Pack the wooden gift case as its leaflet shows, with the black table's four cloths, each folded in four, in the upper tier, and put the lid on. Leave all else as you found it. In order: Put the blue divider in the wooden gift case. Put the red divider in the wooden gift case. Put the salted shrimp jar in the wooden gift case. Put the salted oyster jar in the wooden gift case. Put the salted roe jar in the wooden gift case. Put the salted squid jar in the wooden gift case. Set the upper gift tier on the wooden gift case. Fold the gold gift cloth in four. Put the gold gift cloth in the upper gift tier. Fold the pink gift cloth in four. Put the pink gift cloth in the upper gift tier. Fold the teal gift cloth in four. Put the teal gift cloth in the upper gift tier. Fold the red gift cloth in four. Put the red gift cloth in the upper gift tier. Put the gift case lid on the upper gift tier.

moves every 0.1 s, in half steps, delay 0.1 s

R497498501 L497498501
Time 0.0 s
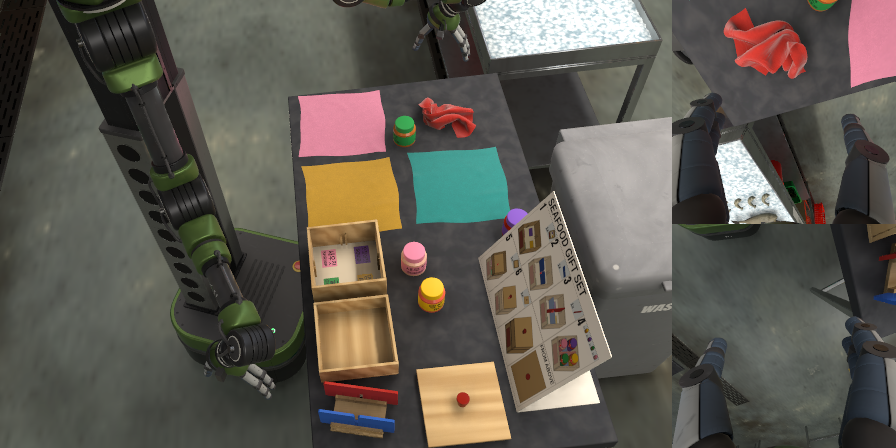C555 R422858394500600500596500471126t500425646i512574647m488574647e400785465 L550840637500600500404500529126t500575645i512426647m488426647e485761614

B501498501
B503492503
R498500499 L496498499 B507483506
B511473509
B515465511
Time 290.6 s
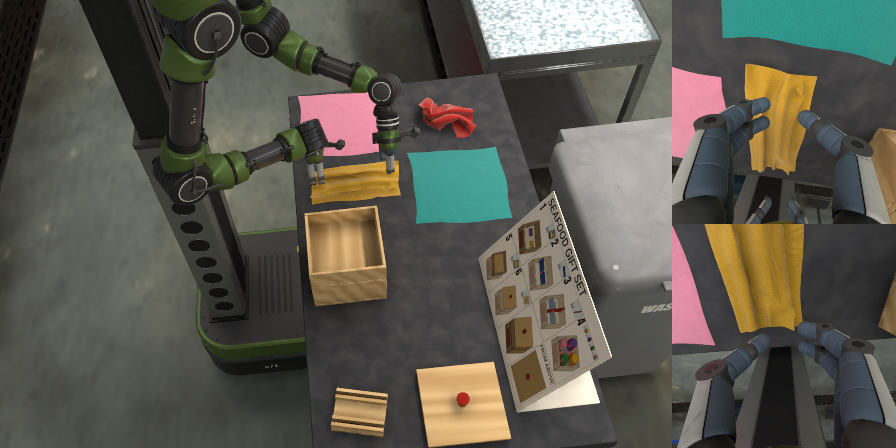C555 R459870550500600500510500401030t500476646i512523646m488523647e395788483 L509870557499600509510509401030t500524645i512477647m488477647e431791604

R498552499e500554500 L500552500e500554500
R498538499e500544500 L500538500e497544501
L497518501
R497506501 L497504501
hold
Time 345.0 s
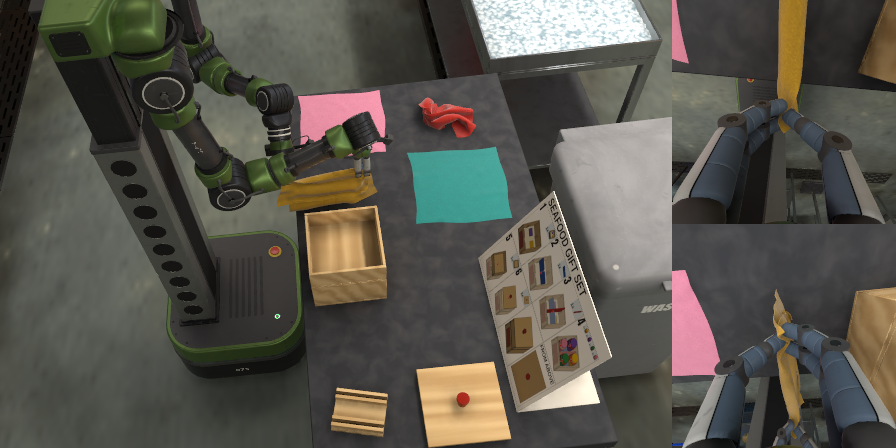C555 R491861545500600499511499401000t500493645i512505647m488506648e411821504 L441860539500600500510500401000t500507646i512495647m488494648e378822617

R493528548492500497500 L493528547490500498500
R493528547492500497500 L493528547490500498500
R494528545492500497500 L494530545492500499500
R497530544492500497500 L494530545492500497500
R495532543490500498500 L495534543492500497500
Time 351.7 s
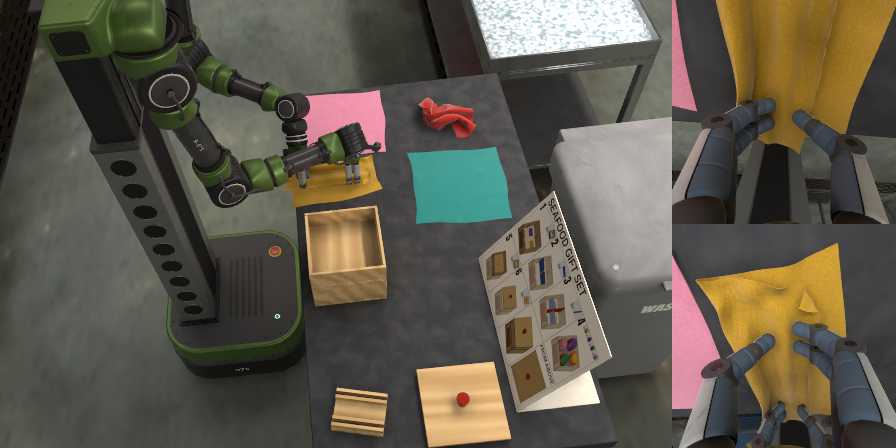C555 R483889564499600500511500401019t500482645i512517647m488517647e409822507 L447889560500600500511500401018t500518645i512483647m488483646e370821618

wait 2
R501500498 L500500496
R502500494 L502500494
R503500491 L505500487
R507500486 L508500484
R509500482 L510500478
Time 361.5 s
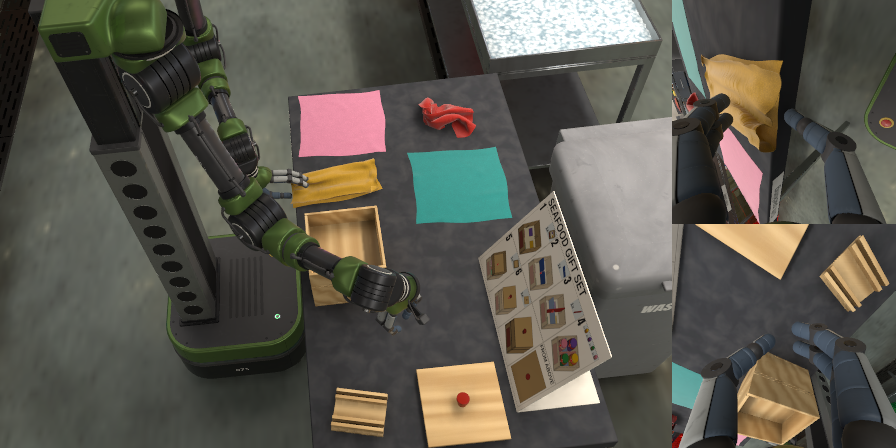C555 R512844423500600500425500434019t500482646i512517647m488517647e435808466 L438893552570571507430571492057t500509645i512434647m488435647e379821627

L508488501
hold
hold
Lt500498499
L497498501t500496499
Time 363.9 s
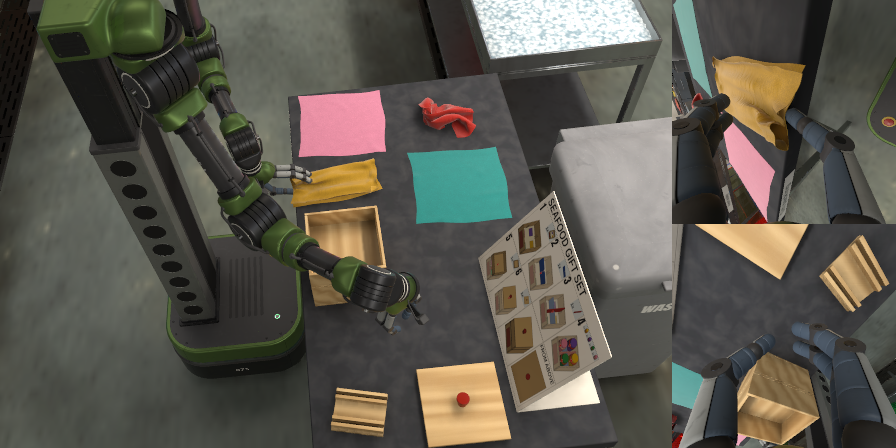C555 R511844423500600500425501434019t500482646i512517647m488517647e435808466 L440889552570571507429570492059t500510647i512434647m488435647e378821626

L501492503t500488492
L504492501t500487493
L503496503t500501502
L506498502t500507506
L508498503t500509506
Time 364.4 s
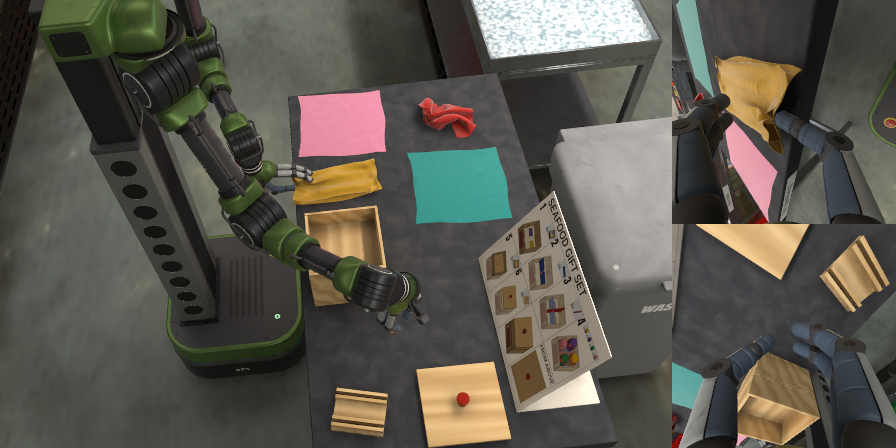C555 R512844423500600500425500434019t500482646i512517647m488517647e435808466 L441888552570571507430571492047t500499639i512434647m488435647e378821626

L511498504
L512500502
L514500503
L512500502
L509500503
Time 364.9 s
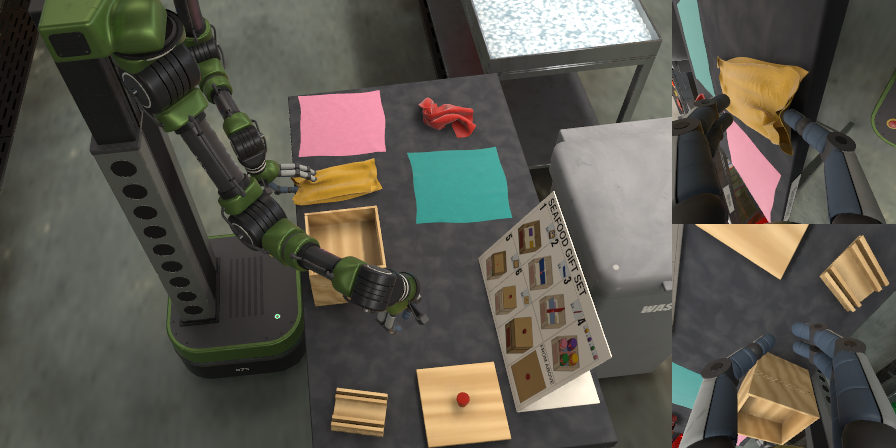C555 R512844423500600500425500434019t500482646i512517647m488517647e435808466 L444888552570571507430571492057t500508645i512434647m488435647e378821625

L508500503
hold
hold
hold
L497498501500500506500
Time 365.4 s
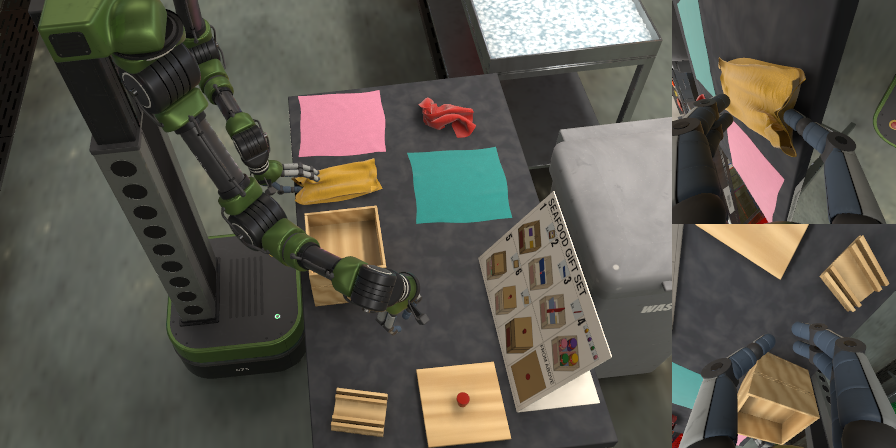C555 R512844423500600500425500434019t500482646i512517647m488517647e435808466 L446888552570571507430571492057t500508645i512434647m488435647e377821624

L499498502498500512500
L501498503497500520500
L501498503496500528500
L502498501496500533500
L504498501495500537500
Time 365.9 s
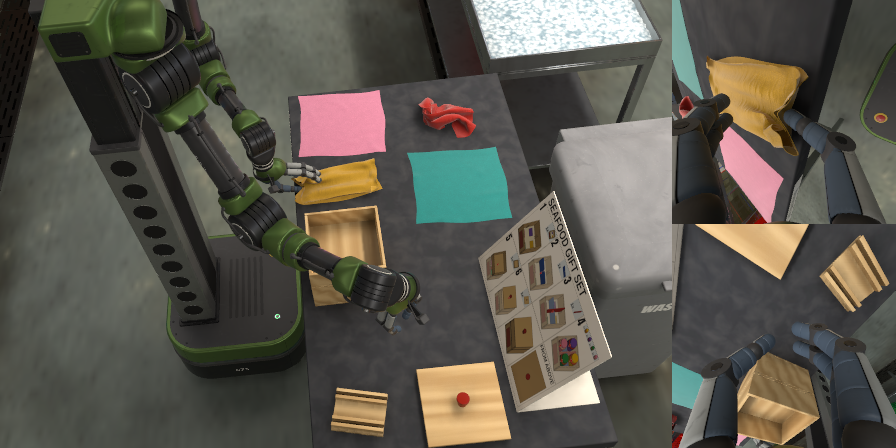C555 R512844423500600500425500434019t500482646i512517647m488517647e435808466 L446888553561579506421561491057t500508645i512434647m488434647e377822622

L504498501495500537500
L504498501495500537500
L504498501496500535500
L503500503496500535500
L501500503496500528500
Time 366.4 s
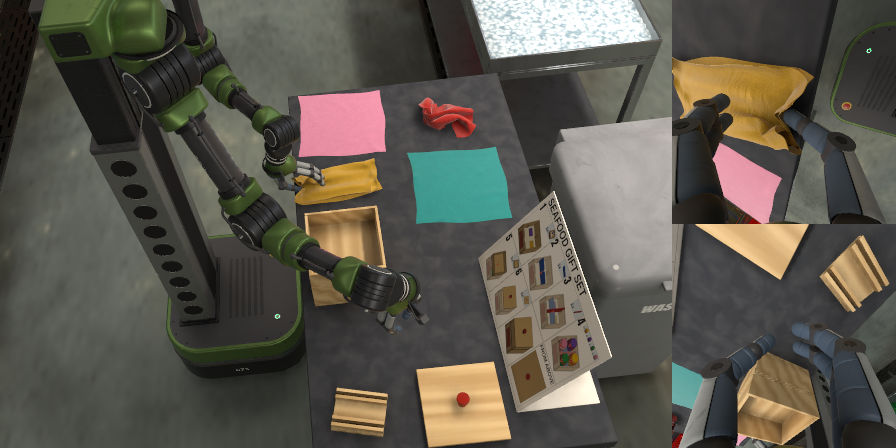C555 R512844423500600500425500434019t500482646i512517647m488517647e435808466 L446888553538593504408538490057t500509645i512434647m488434647e381822615

L501500503496500522500
hold
hold
hold
hold
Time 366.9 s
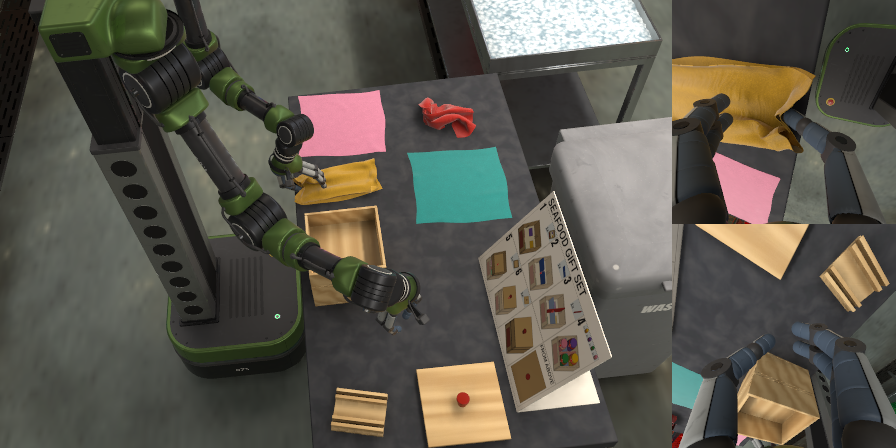C555 R512844423500600500425500434019t500482646i512517647m488517647e435808466 L446888553526597502404526490057t500509645i512434647m488434647e384823611

Li500513501m500512501
Li500521503m500521503
Li500521502m500521502
Li500519501m500520501
Li500518500m500518500
Li500516500m500516500
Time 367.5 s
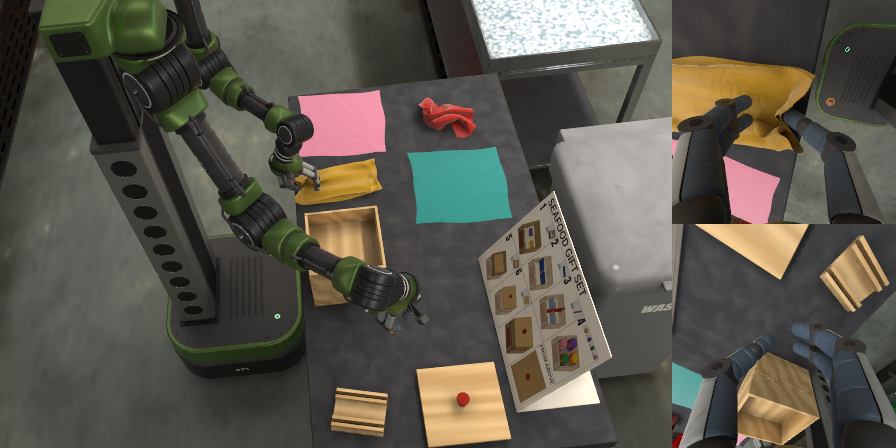C555 R512844423500600500425500434019t500482646i512517647m488517647e435808466 L446888553526597502404526490034t500509645i512457649m488457649e384823611

Li500515500m500515500
Li500514499m500514499
Li500514499m500514499
Li500514498m500514498
Li500513498m500513498
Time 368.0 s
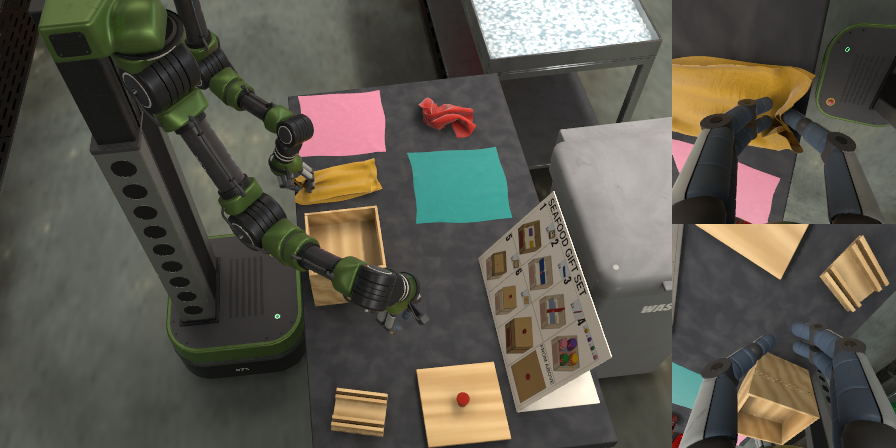C555 R512844423500600500425500434019t500482646i512517647m488517647e435808466 L446888553526597502404526490010t500509645i512481648m488482648e384823611

hold
hold
hold
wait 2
Lt500499500i500501500m500502500
Lt500496500i500505500m500505500
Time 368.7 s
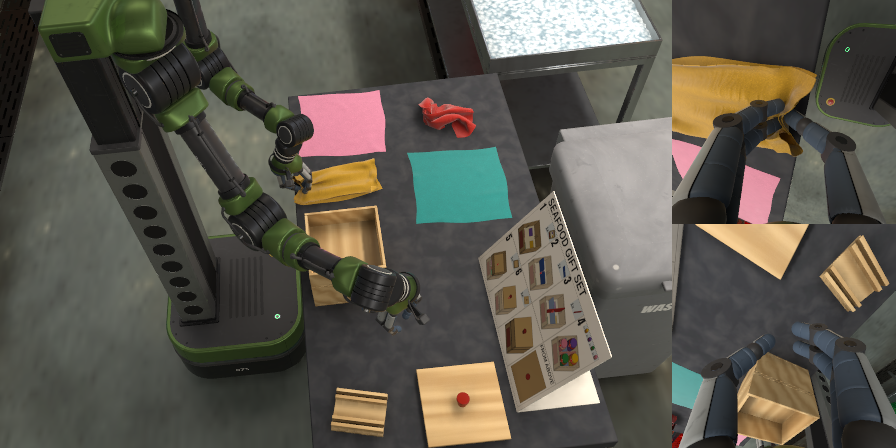C555 R512844423500600500425500434019t500482646i512517647m488517647e435808466 L446888553526597502404526490000t500509645i512492646m488492647e384823611

hold
Lt500495500i500505500m500506500
Lt500496499i500506499m500506499
Lt500494498i500505498m500506498
Lt500489495i500509496m500509495
Lt500486493i500511495m500512494
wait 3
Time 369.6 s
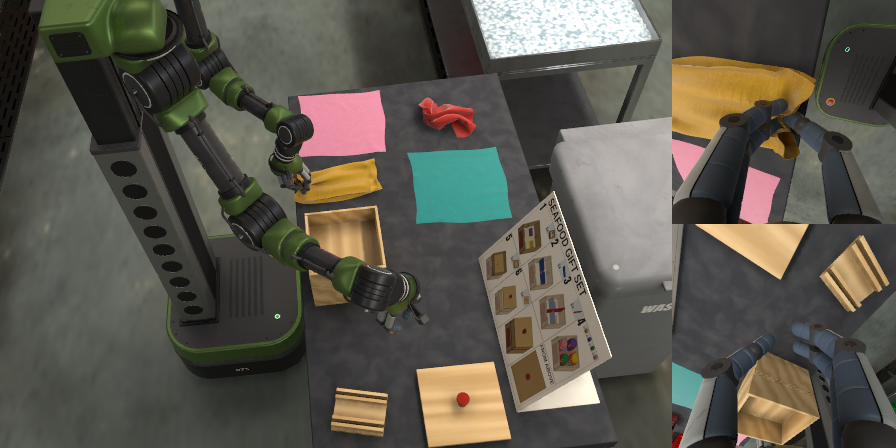C555 R512844423500600500425500434019t500482646i512517647m488517647e435808466 L446888553526597502404526490000t500507646i512495647m488495648e384823611

hold
L500496500500496500500
L500492500497492501500
L503484499496482500500
L504478500496474500500
L507472498494466500500
L507468498494464500500
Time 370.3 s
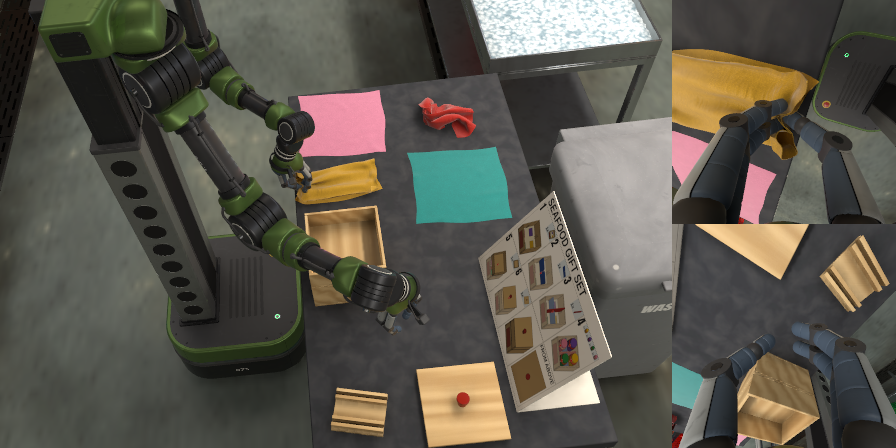C555 R512844423500600500425500434019t500482646i512517647m488517647e435808466 L447886552525597503406525479000t500507646i512495647m488495648e384823611

L507468498492462499500
L507468498492462499500
L507468498490460498500
L508466496490460498500
L510464497492462497500
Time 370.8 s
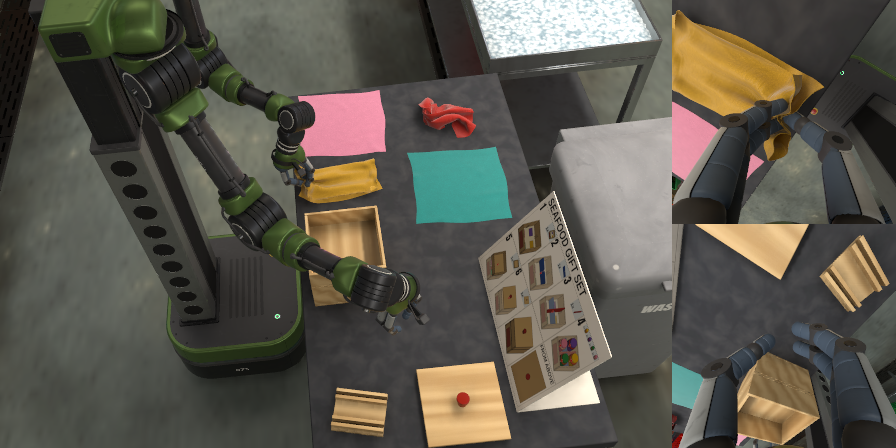C555 R512844423500600500425500434019t500482646i512517647m488517647e435808466 L449879552524597504416523451000t500507646i512495647m488495648e383823612

L512462496492462499500
L519456494492462499500
L527448491491462501500
L534440489492464504500
L539436487492464505500
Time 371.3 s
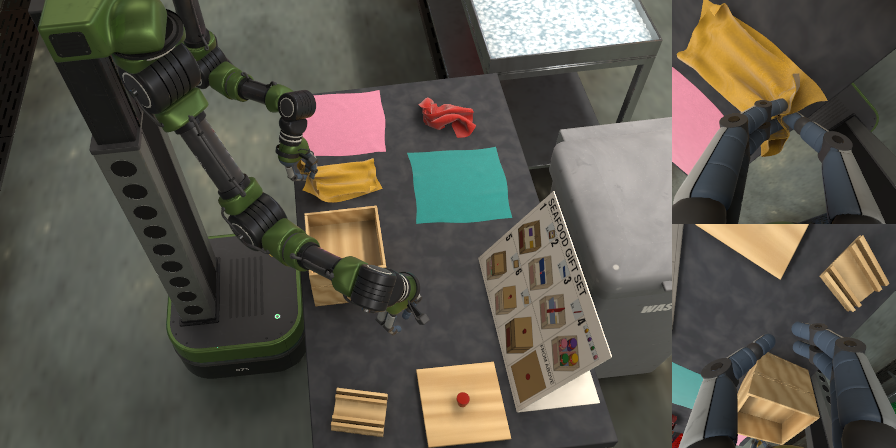C555 R512844423500600500425500434019t500482646i512517647m488517647e435808466 L452871550523597505431520430000t500507646i512495647m488495648e383823612

L541434487492464505500
L541432487490462503500
L541432487490462503500
L541432487490462503500
L542430485490464503500
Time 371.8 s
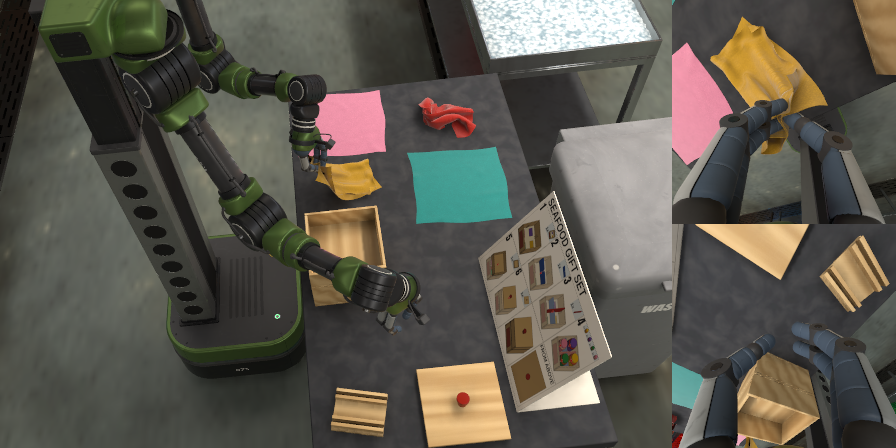C555 R512844423500600500425500434019t500482646i512517647m488517647e435808466 L462856547518598505455512412000t500507646i512495647m488495648e390823607

L540430483490466503500
L540428478491468501500
L541426477493470502500
L539424474493470502500
L538424473493470502500
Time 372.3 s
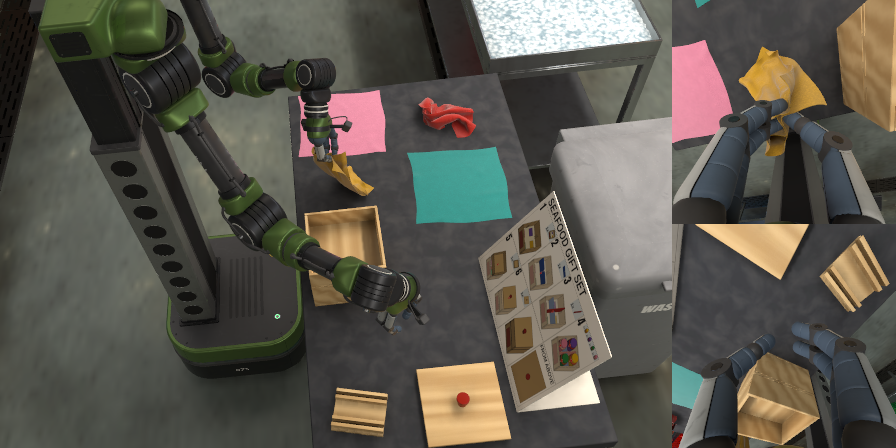C555 R512844423500600500425500434019t500482646i512517647m488517647e435808466 L470842542515599503475506403000t500507646i512495647m488495648e400821601

L538424471492472499500
L538424473492472499500
L532424471494476500500
L524422468496478500500
L513422464498484499500
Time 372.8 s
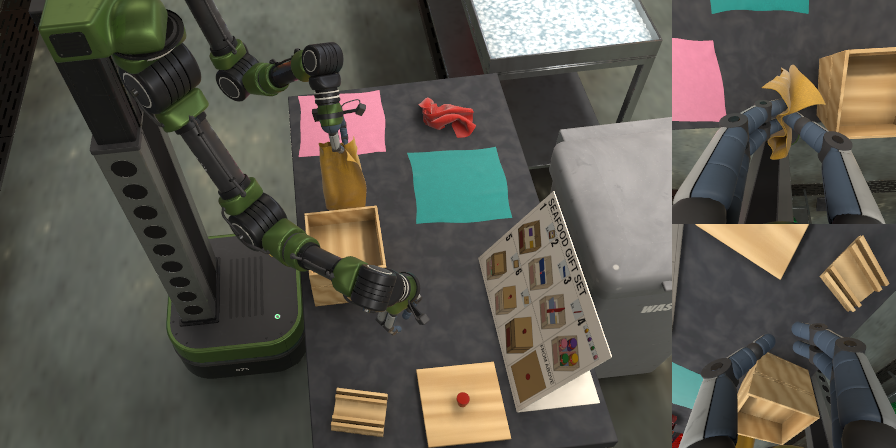C555 R512844423500600500425500434019t500482646i512517647m488517647e435808466 L479826536514599500496501400000t500507646i512495647m488495648e411818593

L504420461498488499500
L498420459498492499500
L496418458498492499500
L496418460
L494420459500494500500
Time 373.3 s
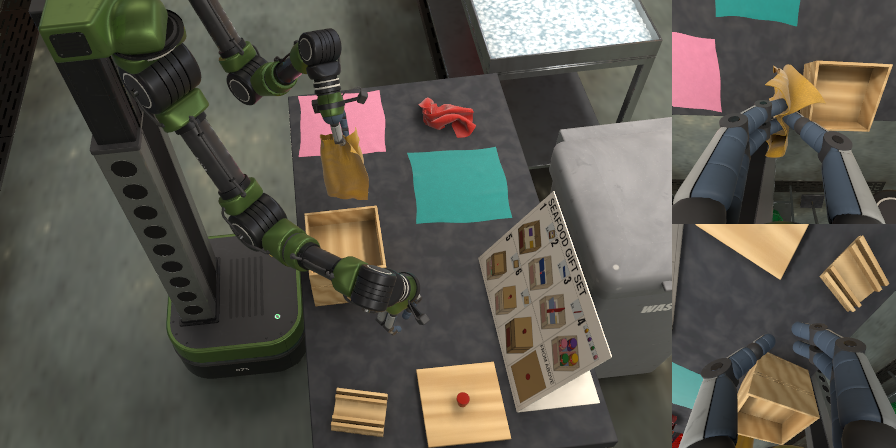C555 R512844423500600500425500434019t500482646i512517647m488517647e434808466 L480808526514599500506499400000t500507646i512495647m488495648e420812584

L495424456500494500500
L495428451499494502500
L495438443500496504500
L494448434500498506500
L494462430499498508500
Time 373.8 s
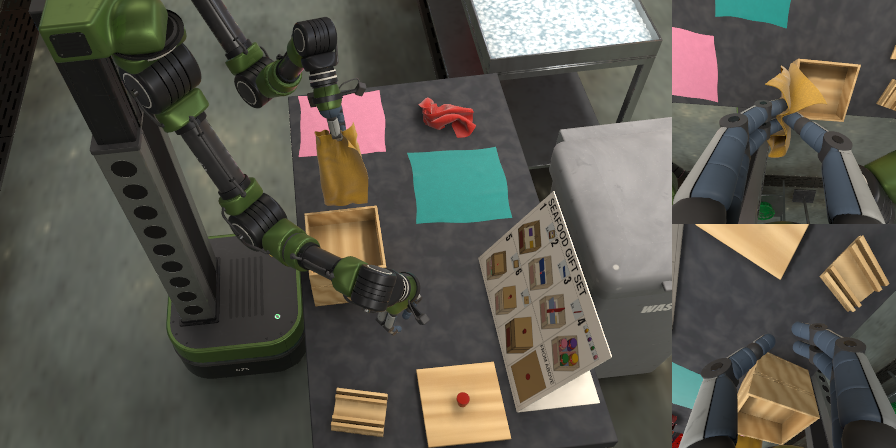C555 R512844423500600500425500434019t500482646i512517647m488517647e434808466 L480794517513599501510499400000t500507646i512495647m488495648e428804572

L494470430497500508500
L495478443497500508500
L497484461
L499490480
hold
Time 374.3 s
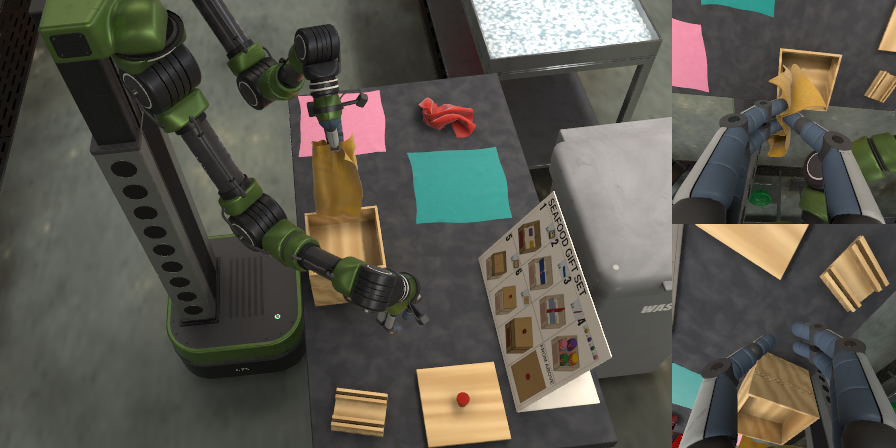C555 R512844423500600500425500434019t500482646i512517647m488517647e434808467 L479788503507600501510500401000t500507646i512495647m488495648e432796563

L496498500
hold
hold
hold
hold
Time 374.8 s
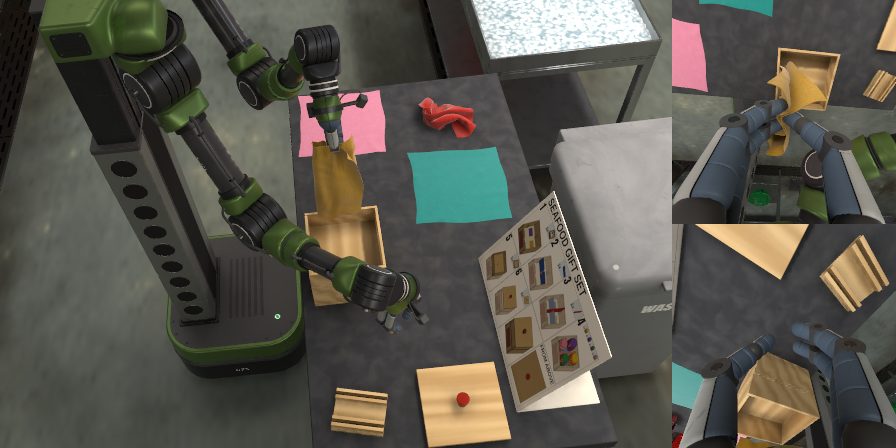C555 R512844423500600500425500434019t500482646i512517647m488517647e434808467 L479788502507600500510499401000t500507646i512495647m488495648e432795562

hold
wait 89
L498502493
L500506483
L500514464
L502520448499500502500
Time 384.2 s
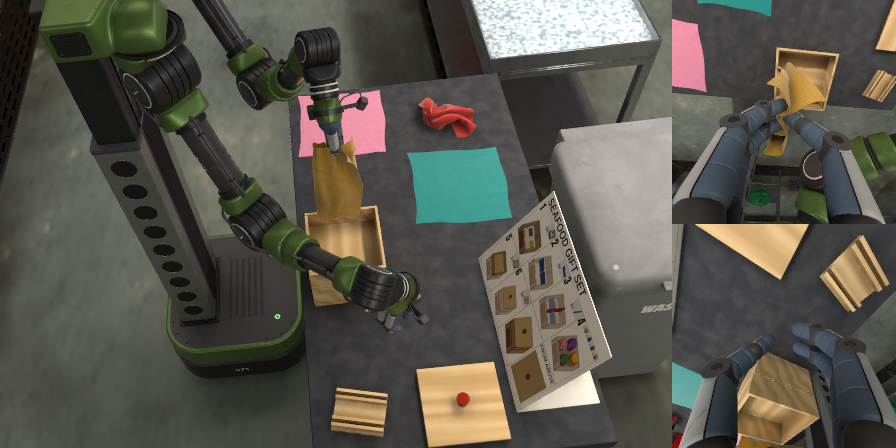C555 R512844423500600500425500434019t500482646i512517647m488517647e434808466 L479788500507600500510499401000t500507646i512496647m488495648e432795561

L503526433
L505530427
L504530425500500500500
L505532429
L502532437500500500500
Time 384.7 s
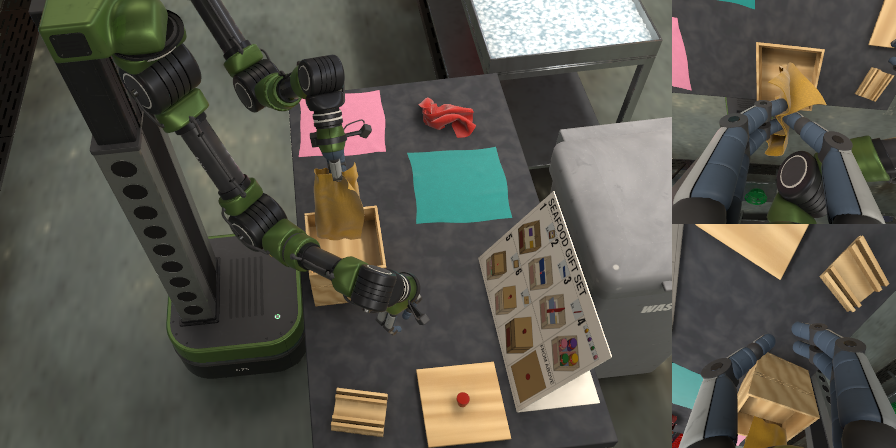C555 R512844423500600500425500434019t500482646i512517647m488517647e434808466 L480795485505600501510500401000t500507646i512496647m488495648e431791556

L504532444
L503534452
L503532456
L502532465
L501528473
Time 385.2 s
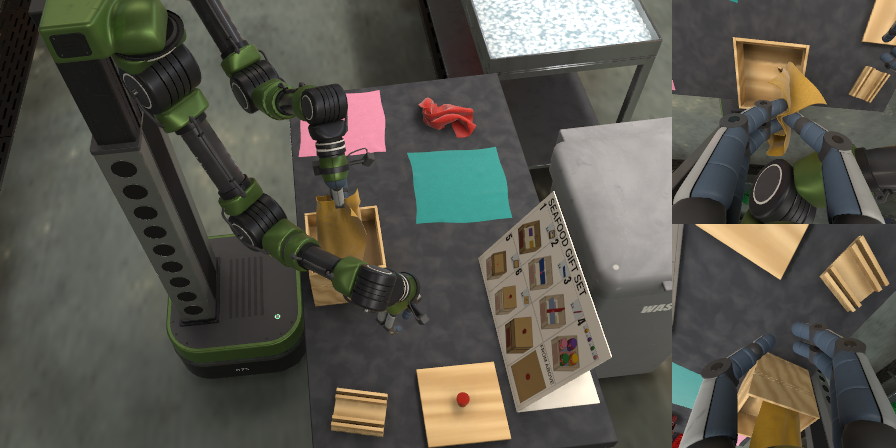C555 R512844423500600500425500434019t500482646i512517647m488517647e434808467 L481802474505600501510501401000t500507646i512496647m488495648e430788551

L498526489
L497522503
L494522515
L495524524
L493526530
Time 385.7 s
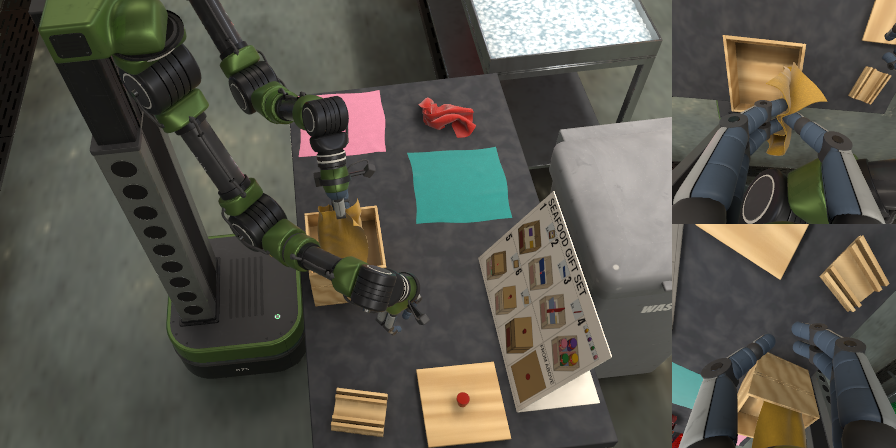C555 R512844423500600500425500434019t500482646i512517647m488517647e434808467 L481807472505600501510500401000t500507646i512496647m488495648e429788552

L494526534
L493528536
L492530538
L492534540
L491536541
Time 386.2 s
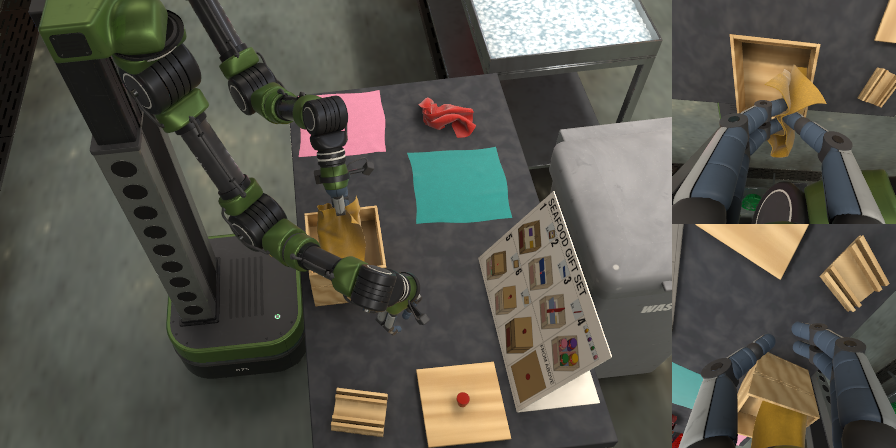C555 R512844423500600500425500434019t500482646i512517647m488517647e434808467 L480813478506600501510500401000t500507646i512496647m488495648e427795557

L492536544
L492536544
L492538546
L492536544
L492538544
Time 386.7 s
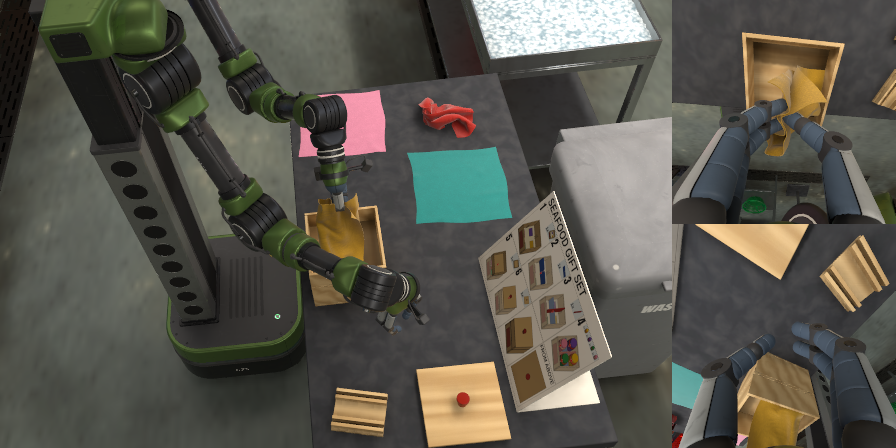C555 R512844423500600500425500434019t500482646i512517647m488517647e434808467 L479822488506600501510500401000t500507646i512496647m488495648e424802564

L492538544
L492538544
L492536544
L491536541
L492534540
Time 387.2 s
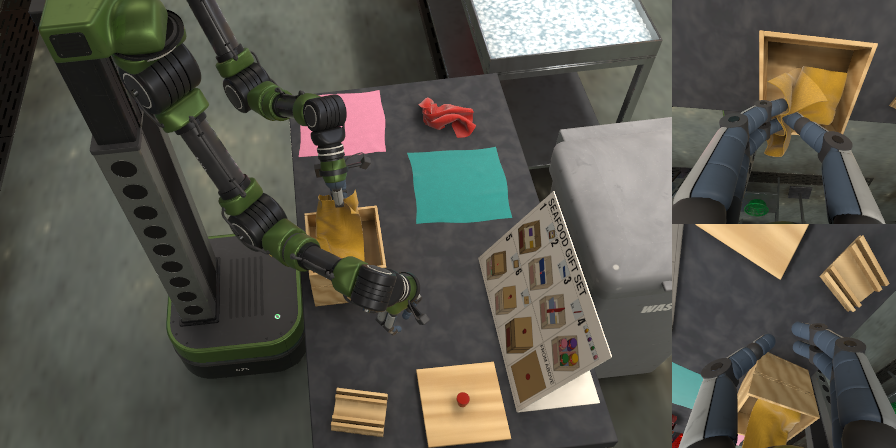C555 R512844423500600500425500434019t500482646i512517647m488517647e434808466 L478830496506600501510500401000t500507646i512496647m488495648e420808572

L495526532
L495518524
hold
hold
hold
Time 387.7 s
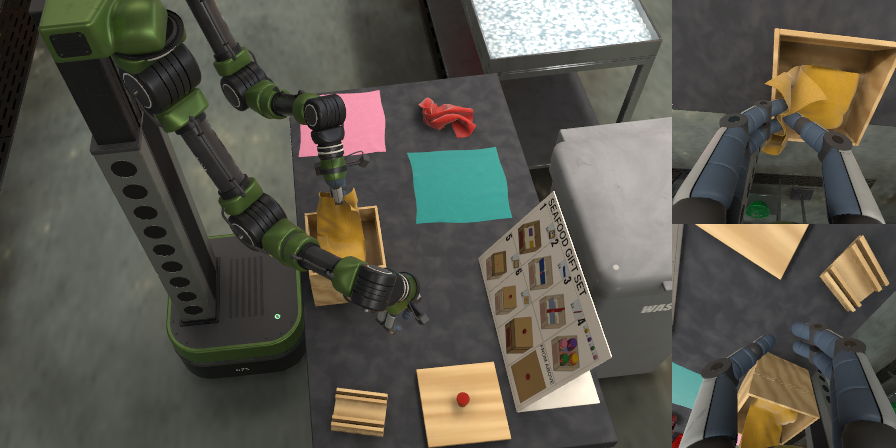C555 R512844423500600500425500434019t500482646i512517647m488517647e434808466 L478835502505600501510500401000t500507646i512496647m488495648e417811577

hold
hold
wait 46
L497498508
L497496514
L497496526
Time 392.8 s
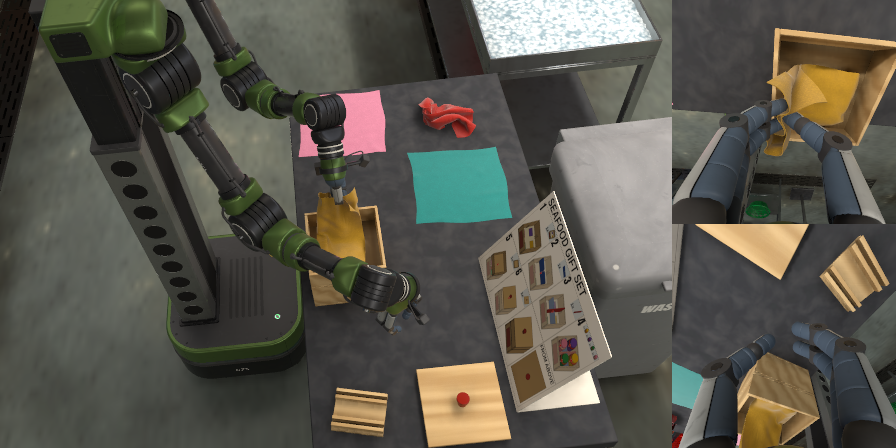C555 R512844423500600500425500434019t500482646i512517647m488517647e434808466 L478835503505600501510500401000t500507646i512496647m488495648e417811577

L496494535
L496494545499498502500
L495492549
L495492549
L496492545
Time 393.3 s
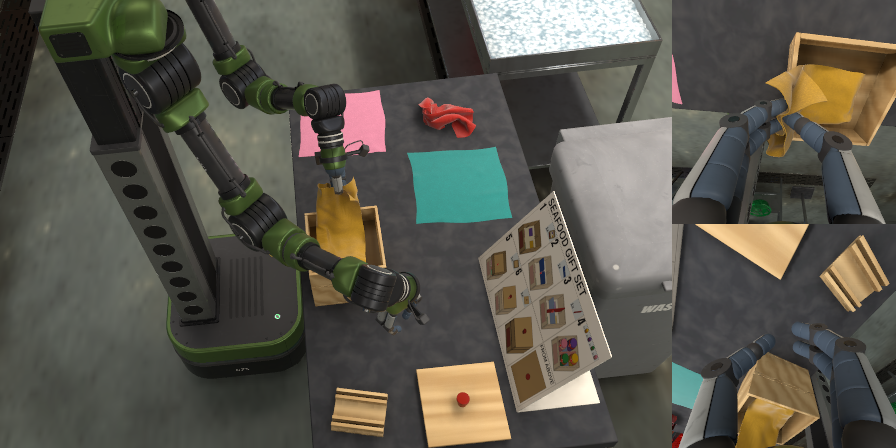C555 R512844423500600500425500434019t500482646i512517647m488517647e434808466 L478834510505600500511500401000t500507646i512496647m488495648e415813581

L495494537
L497494525
L497496514
hold
hold
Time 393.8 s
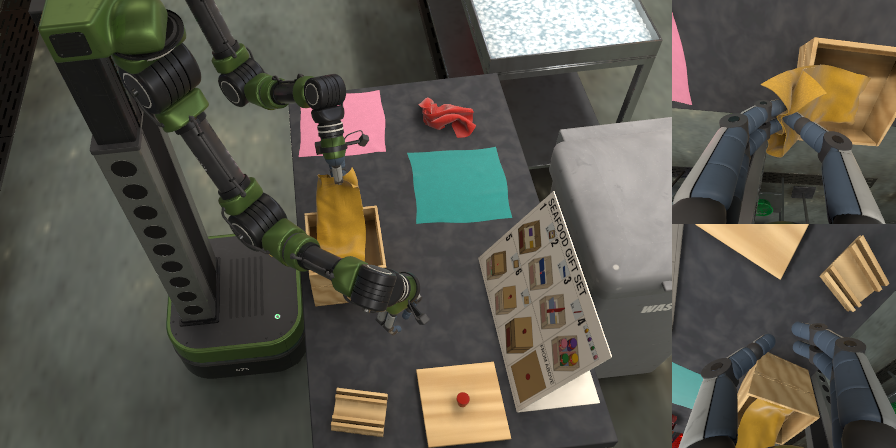C555 R512844423500600500425500434019t500482646i512517647m488517647e434808466 L477833516505600500511500401000t500507646i512496647m488495648e414815585

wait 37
L499502497
L496504492
L497508480
L496512471
L497516463
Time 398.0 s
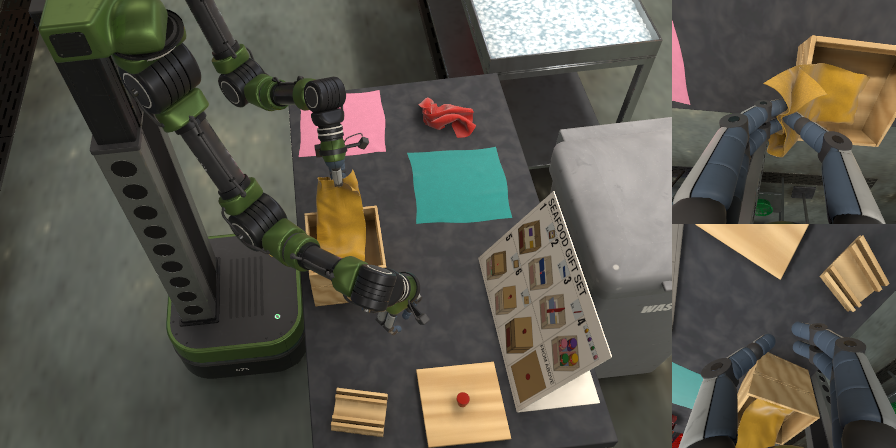C555 R512844423500600500425500434019t500482646i512517647m488517647e434808466 L477834515505600501511500401000t500507646i512496647m488495648e414815584

L496518458499502502500
L497518456
L497518456
L497520456499500504500
L495520456
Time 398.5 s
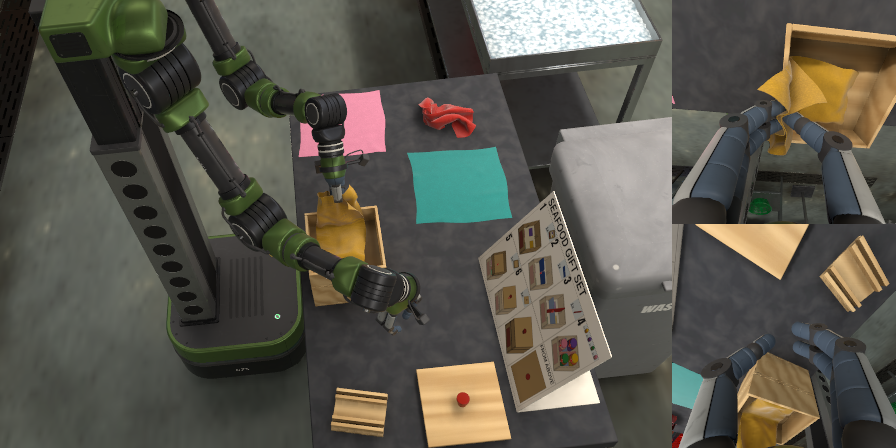C555 R512844423500600500425500434019t500482646i512517647m488517647e434808466 L477838506503600501510501401000t500507646i512496647m488495648e415813580

L497520456499500504500
L497520456499500504500
L499518457
L499520457
L500518460
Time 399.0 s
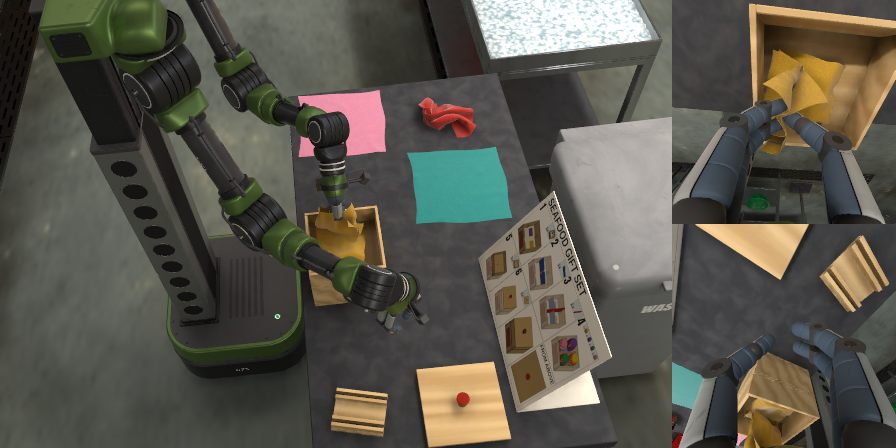C555 R512844423500600500425500434019t500482646i512517647m488517647e434808466 L476843495500600501510501401000t500507646i512496647m488495648e418810575

L499518461
L498512470
L499508480
L497504490
hold
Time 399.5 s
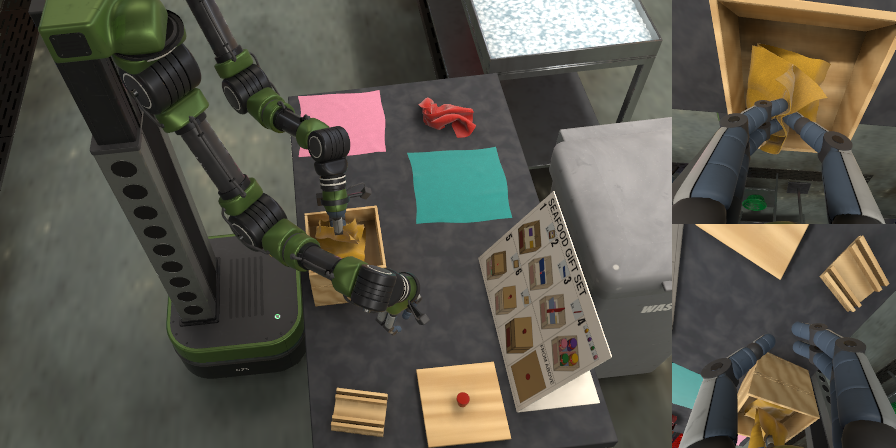C555 R512844423500600500425500434019t500482646i512517647m488517647e434808466 L477847488500600501510501401000t500507646i512496647m488495648e419807570

hold
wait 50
L498500499
L500504496
L502508490
L504514484
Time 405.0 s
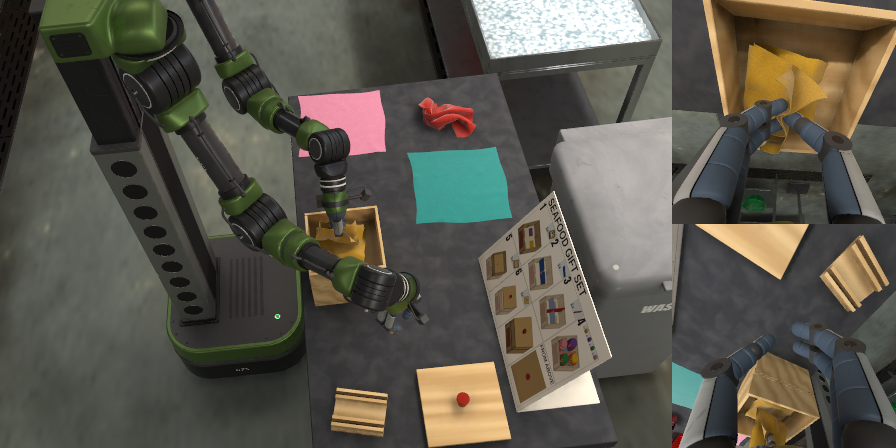C555 R512844423500600500425500434019t500482646i512517647m488517647e434808466 L477847487500600500510500401000t500507646i512496647m488495648e419807570

L503518480
L505522476
L505522476
L504524478498500499500
L502526482
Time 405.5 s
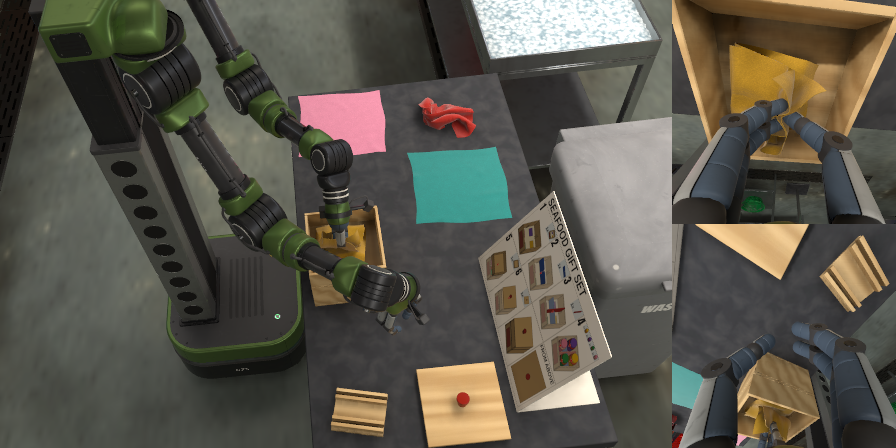C555 R512844423500600500425500434019t500482646i512517647m488517647e434808466 L478852482500600500510500401000t500507646i512496647m488495648e421804566

L504528484
L503526486
L502526488
L501520492
L500514496
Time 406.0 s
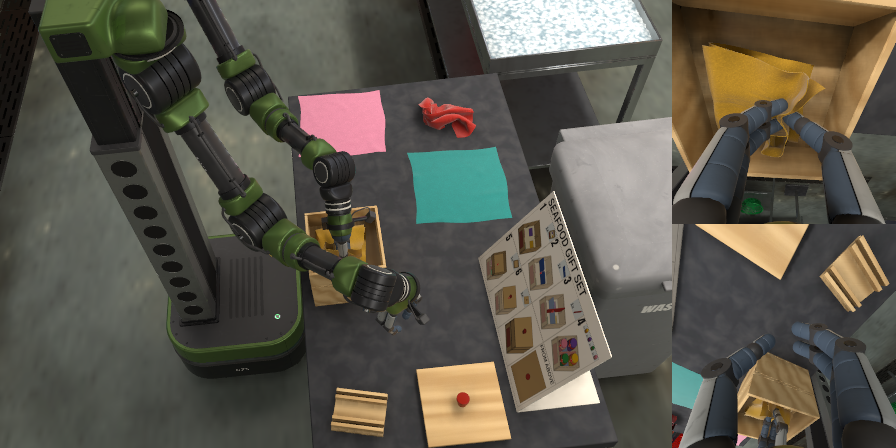C555 R512844423500600500425500434019t500482646i512517647m488517647e434808467 L479857478500600500510500401000t500507646i512496647m488495648e422802564

L499506497
hold
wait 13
Lt500491495i500506496m500508496
Lt500501498i500497498m500498498
Lt500509499i500490499m500491499
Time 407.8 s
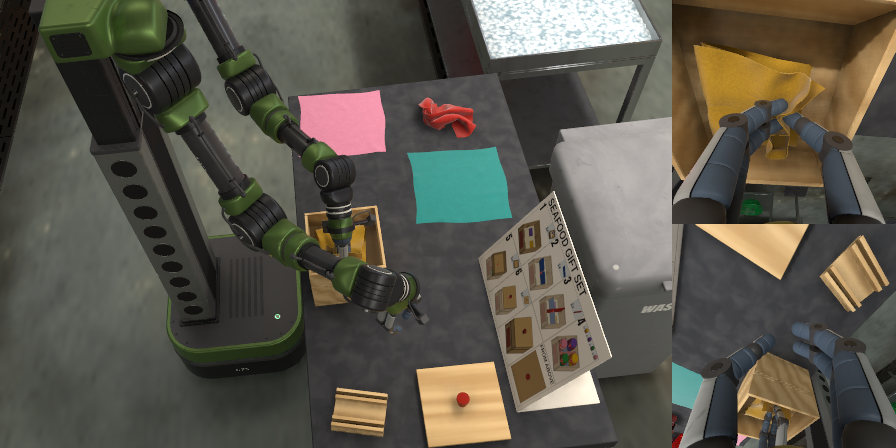C555 R512844423500600500425500434019t500482646i512517647m488517647e434808467 L479859478500600500510500401000t500507646i512495647m488495648e423801563

Lt500511500i500489500m500489499
Li500490501
Lt500504501i500495501
Lm500498500
hold
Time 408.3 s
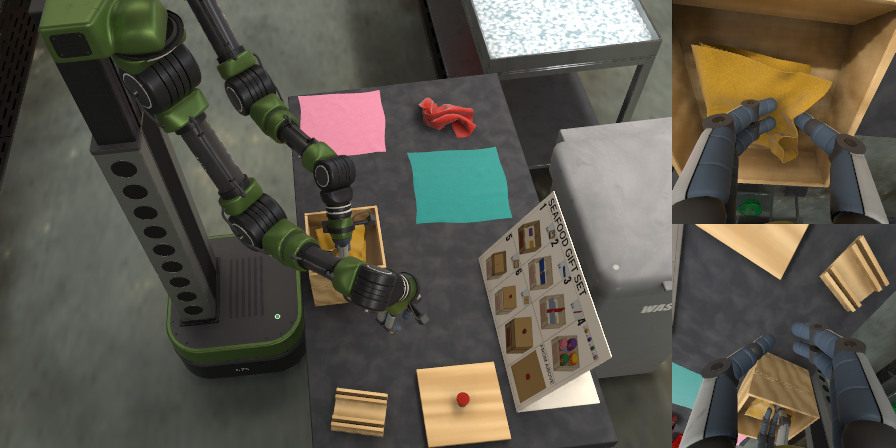C555 R512844423500600500425500434019t500482646i512517647m488517647e434808467 L479859477500600500510500401017t500517646i512484647m488484646e423801563

L497498501
hold
L498498499
L498496499
L499490497
L499484497
L499474497
L498466499
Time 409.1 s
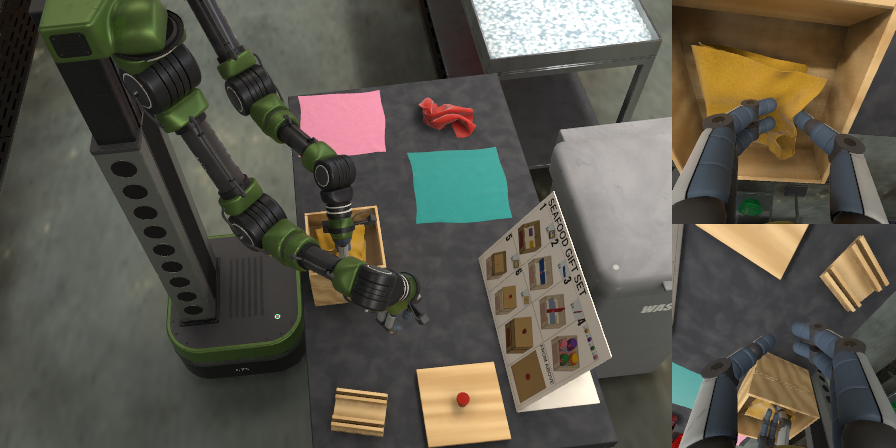C555 R512844423500600500425500434019t500482646i512517647m488517647e434808467 L479858477500600500510500401017t500517646i512484647m488484646e423801562

L497462503
L496460505
L495462507
L497462508
L497470508
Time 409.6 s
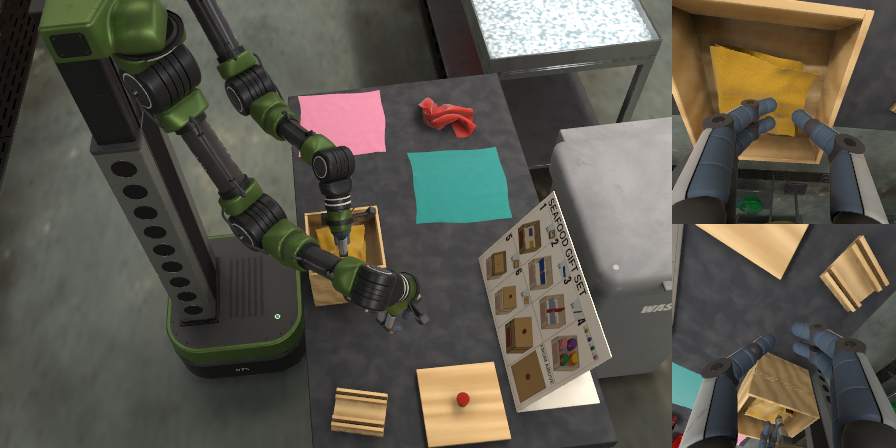C555 R512844423500600500425500434019t500482646i512517647m488517647e434808467 L479851477500600500510500401017t500517646i512484647m488484646e423801562

L498476506
hold
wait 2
L497498503
hold
hold
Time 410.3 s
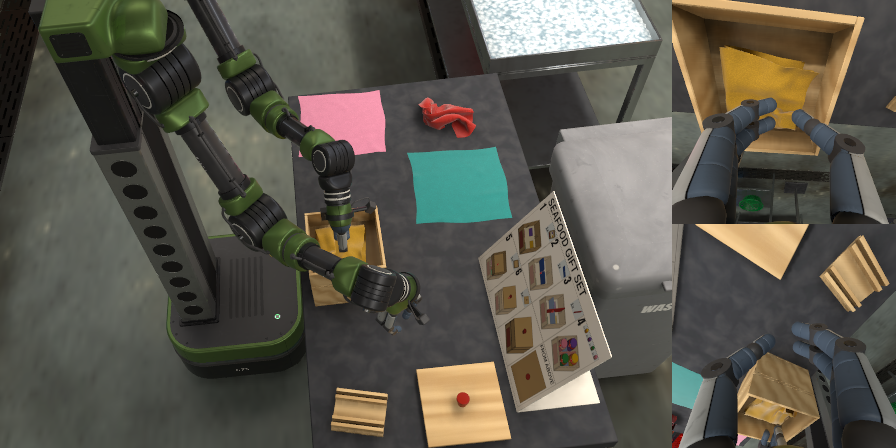C555 R512844423500600500425500434019t500482646i512517647m488517647e434808467 L479847478500600500510500401017t500517646i512484647m488484646e423801563

L493502502
L487506500
L477516498
L467526496502500501500
L461534496
L461538496
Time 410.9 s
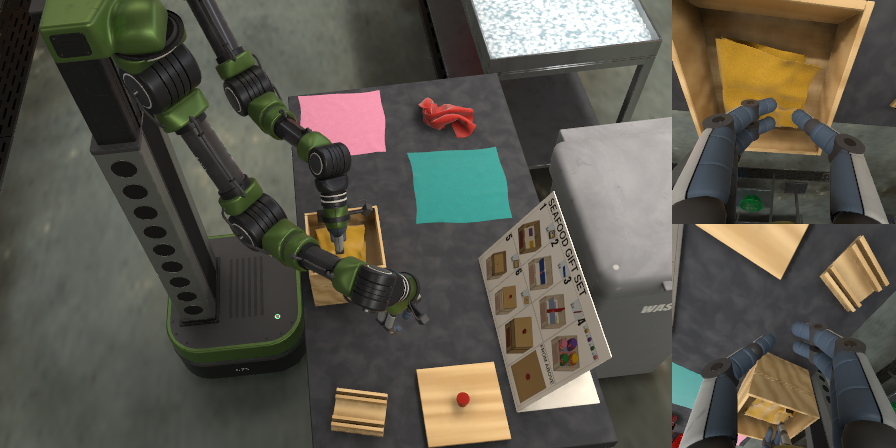C555 R512844423500600500425500434019t500482646i512517647m488517647e434808467 L476849477500600500510500401017t500517646i512484647m488484646e421802563

L470538500500498500500
L481536499
L489532500
L493532502
L495528502
